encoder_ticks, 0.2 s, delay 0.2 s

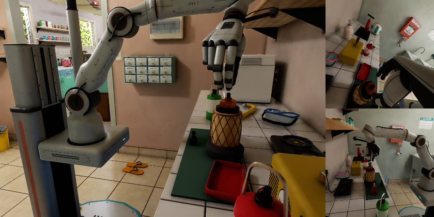R joints -5 27 59 -86 135 57, 643 -82 253, 1 -1 -100, -33 -94 0, 58, tips 21 27 176, 34 106 178, 9 106 178, -14 57 94, -31 55 84. Torso joints 446. Base. Camera 600 -743 342, -24 93 -27, 97 24 -1
1992,2360,2723,1070,3590,2702,58,21,27,176,34,106,178,9,106,178,-14,57,94,-31,55,84,446,0,0,2048

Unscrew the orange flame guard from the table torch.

1993,2358,2745,1094,3559,2734,46,22,37,175,33,100,177,9,102,177,-14,58,92,-30,56,82,446,0,0,2048
